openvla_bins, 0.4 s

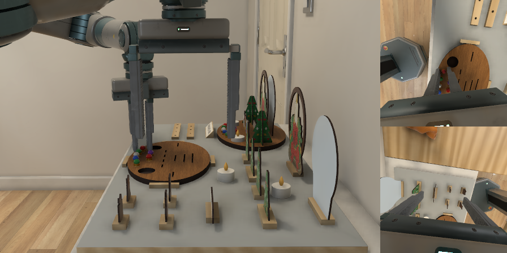R -7 5 665, 1 97 24, -100 0 3, 128. L -116 46 1052, 2 97 24, 97 -8 23, 23. Camera 343, -2 -97 -24

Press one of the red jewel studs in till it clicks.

128 128 128 128 128 128 255 128 124 127 128 128 128 55
